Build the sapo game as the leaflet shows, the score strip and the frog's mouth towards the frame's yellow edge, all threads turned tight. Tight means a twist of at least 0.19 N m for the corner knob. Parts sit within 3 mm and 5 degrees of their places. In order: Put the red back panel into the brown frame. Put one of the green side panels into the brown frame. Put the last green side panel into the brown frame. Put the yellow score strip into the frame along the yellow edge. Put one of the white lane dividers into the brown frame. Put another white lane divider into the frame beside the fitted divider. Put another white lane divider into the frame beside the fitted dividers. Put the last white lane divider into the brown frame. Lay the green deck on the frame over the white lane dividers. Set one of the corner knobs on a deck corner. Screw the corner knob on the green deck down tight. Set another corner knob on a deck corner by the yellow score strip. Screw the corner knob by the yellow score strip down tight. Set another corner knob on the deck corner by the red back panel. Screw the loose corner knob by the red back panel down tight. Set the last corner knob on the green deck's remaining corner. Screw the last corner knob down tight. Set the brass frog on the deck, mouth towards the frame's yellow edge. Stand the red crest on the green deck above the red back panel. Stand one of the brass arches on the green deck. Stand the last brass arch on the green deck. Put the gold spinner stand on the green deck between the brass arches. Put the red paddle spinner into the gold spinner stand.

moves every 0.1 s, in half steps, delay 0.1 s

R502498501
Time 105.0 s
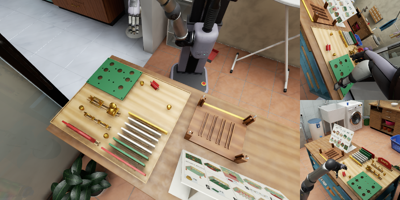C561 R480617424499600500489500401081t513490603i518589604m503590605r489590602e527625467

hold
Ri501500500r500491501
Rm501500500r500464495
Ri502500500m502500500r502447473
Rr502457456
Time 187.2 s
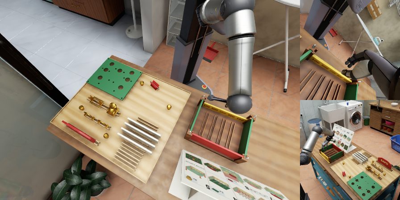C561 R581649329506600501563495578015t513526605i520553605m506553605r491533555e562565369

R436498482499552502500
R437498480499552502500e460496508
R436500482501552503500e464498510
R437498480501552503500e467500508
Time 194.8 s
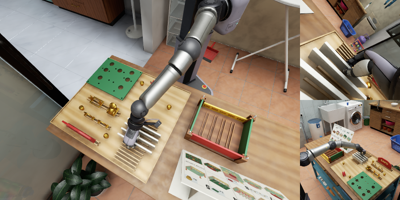C561 R476672291500600500451500413004t513531605i520547606m505548606r491534555e534603364

Rr500500498
R503484503t502518493r500500498
R504462501r500500498
R504432501
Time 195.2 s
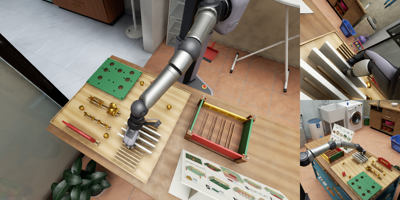C561 R476672291500600500451500413003t513532605i520548605m506548606r491534551e534603364

R504406501m498491495r500501498e516446498
R518394505500492500500e526428499
R545392507500482500500
R575406510500470500500r500501498
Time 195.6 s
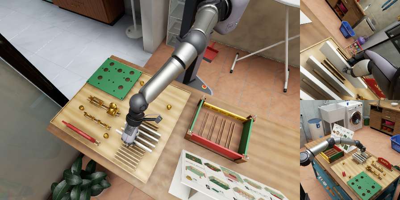C561 R477658291500600500453500412003t513532605i520548605m505547605r491535549e536594363

R603424512500460500500
R621440515500454500500
R631450517500450500500
R635456516500448500500e541416533
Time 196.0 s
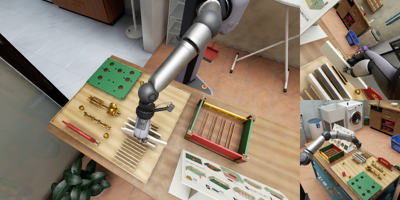C561 R492647293500600500471500404003t513532605i520548605m505547605r491535548e543578365

R635462516500446500500e539430532
R636470514500446500500
R635482516500446500500
R635490516500446500500
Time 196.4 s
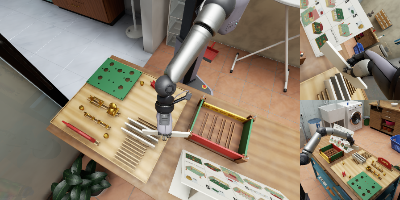C561 R513642295500600499499499400003t513532605i520548605m505547605r491535548e550565371

R633494515500446500500
R633496515500446500500
R633498515501446498500e528480511
R635498516502446501500e531484508
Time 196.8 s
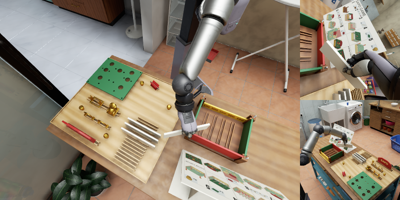C561 R533641297499600499528499404003t513532605i520548605m505547605r491535548e553559375

R635498516502448501500e533488504
R635498516500448500500e531492503
R633496515501448498500
R633498515501448498500
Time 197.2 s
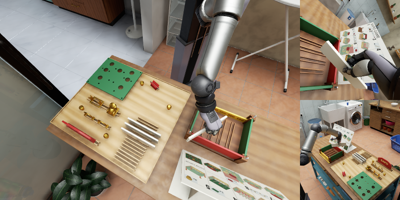C561 R554641299499600500554500416003t513532605i520548605m505547605r491535548e558556376

R633498515501446498500
R633498515500446500500
R633496515500446500500
R625508514500452500500e542514486
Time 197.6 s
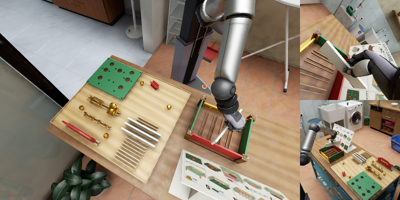C561 R574641301499600500575500434003t513532605i520548605m505547605r491535548e563556376

R609528512500458500500e537524478
R582546510500468500500e525532473
R549556506e508534473
R522550504e500528478
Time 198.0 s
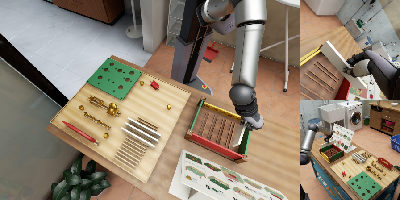C561 R591646303499600500588501452003t513532605i520548605m505547605r491535548e569559373

Re495518485
hold
hold
hold
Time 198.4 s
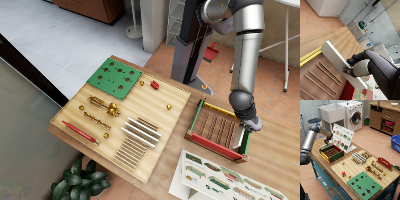C561 R592651303499600500589501454003t513532605i520548605m505547605r491535548e569562371

hold
hold
hold
R499498504t501518493i498491497m500492497r500501499
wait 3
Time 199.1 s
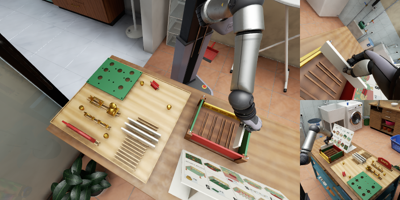C561 R592651303499600500589501454003t513532605i519548605m506548606r491536547e569562371

hold
R499514502496498499500
R499530504494496498500
R496546500492496499500
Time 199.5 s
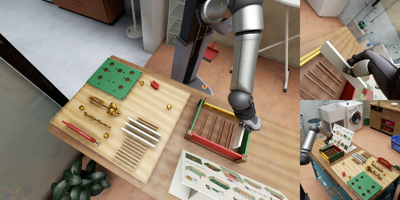C561 R592652303500600499589500455003t513532605i519548605m506548606r491536547e568563370

R494554498491498501500e483528478
R496556499
R498554499
R500550500
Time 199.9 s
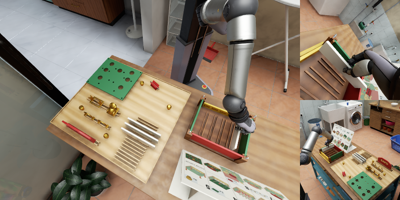C561 R591660302500600495590498456003t513532605i519548605m506548606r491536547e565566368

R499546502
R499540502
R499532502
R501524503501500498500
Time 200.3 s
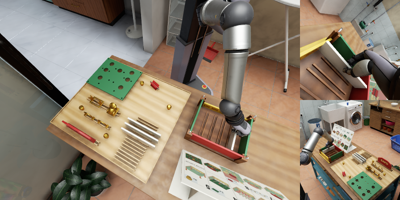C561 R591668302500600495590498456003t513532605i519548605m506548606r491536547e564571365

R500518500
R499512502503500499500
hold
R501500503
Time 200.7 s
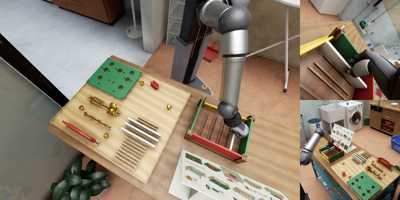C561 R591671302500600496590498456003t513532605i519548605m506548606r491536547e563574363

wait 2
Rt500509497i500495498m499495498
Rt501500500i500499500m500499500
Rt500499500i500502500m500502500
Rt500498500i500503500m500503500
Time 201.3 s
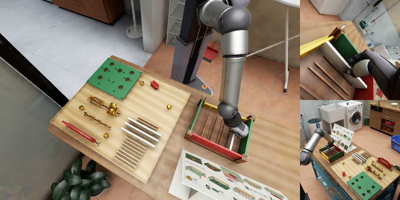C561 R591671302500600496590498456005t512531605i520548606m506548606r491536547e563574363

Rt500497500i500504500m500504500
Rt500494500i500505500m500505500r500499502
Rt500496500i500503500r500499504
Rt500498499m500501499r500499505
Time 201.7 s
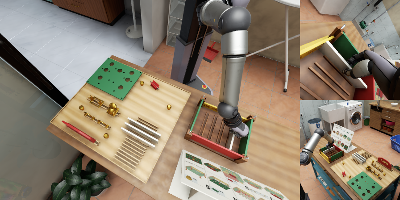C561 R591671302500600496590498456013t512527605i520552606m506552606r491536547e563574363

Rr500499505
Rr500499504
Rr500499503
Rr500499502
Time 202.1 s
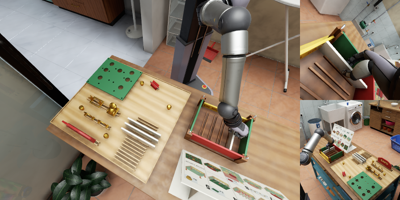C561 R591671302500600496590498456016t513525604i520554606m506553605r491534553e563574363

R502484501
R502462501
R501434503
R501408503e517446533
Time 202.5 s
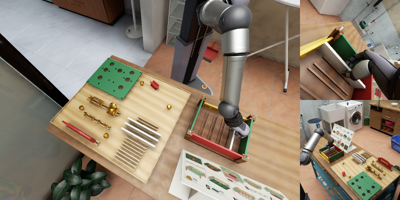C561 R591668302500600496590498456016t513525604i520554606m506553605r491533555e563573363

R493396502500502500500e517440539
R478396502500508500500e512440541
R452414501500520500500
R421446499500532500500
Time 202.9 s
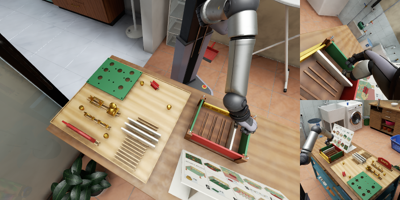C561 R589653302500600496589498454016t513525604i520554606m506553605r491533555e565565369

R397472499502542501500
R383490497502548501500
R379496498502552501500
R376498499502552501500e463492513
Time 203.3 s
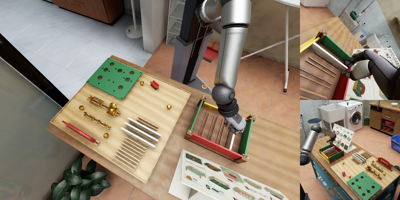C561 R574648301500600497577498436016t513525604i520554606m506553605r491533555e561559373

R377498497500554500500e468494511
R376500499500552500500
R377500497500552500500
R377500497502552501500
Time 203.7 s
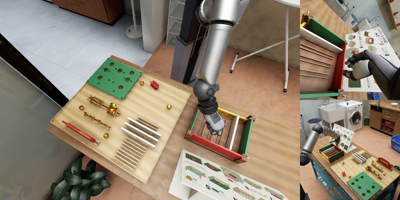C561 R554649301499600497556498417016t513525604i520554606m506553605r491533555e555558375

R377498497502552501500
R377498497502554501500
R376504499500554500500
R376512499500554500500e478524485
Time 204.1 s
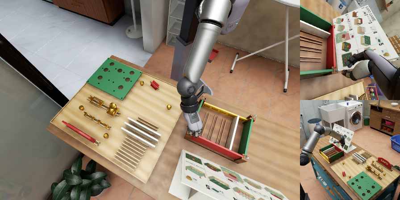C561 R535649300499600499530499405016t513525604i520554606m506553605r491533555e551559375

R376518499500552500500e478532481
R377522497500552500500e480540475
R377524497500552500500e479546472
R375524496500552500500
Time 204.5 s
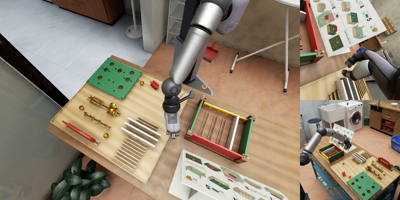C561 R516652299499600499502499400016t513525604i520554606m506553605r491533555e547563373

R374524498500552500500
R377524497500552500500
R377526497500552500500
R379526498500552500500
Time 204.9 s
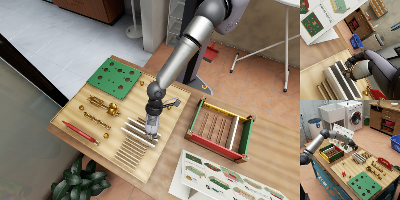C561 R496656298500600500475500403016t513525604i520554606m506553605r491533555e544571368

R396532498500544500500
R425542501499532502500
R456540502497520501500
hold
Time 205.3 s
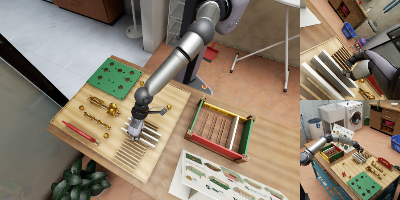C561 R481661298500600501454501411016t513525604i520554606m506553605r491533555e540584364

R495512502
hold
hold
hold
